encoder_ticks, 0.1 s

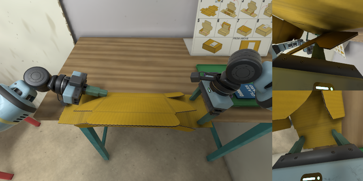R joints 93 54 -63 114 84 -89 -34, 464 -227 836, 0 21 -98, 100 0 0, 92. L joints 71 46 -44 98 121 -61 111, 506 119 879, -1 -95 -32, 100 -3 3, 0. Torso joints 354. Base. Head 0 50. Camera 205 0 1251, 65 0 -76, 0 -100 0
3103,2663,1327,3351,2999,1032,1665,92,2860,2568,1543,3163,3428,1357,3309,0,354,0,0,2048,2047,2617

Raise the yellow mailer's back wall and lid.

3092,2662,1319,3348,2987,1041,1672,93,2886,2550,1541,3127,3406,1342,3286,0,353,0,0,2048,2046,2617
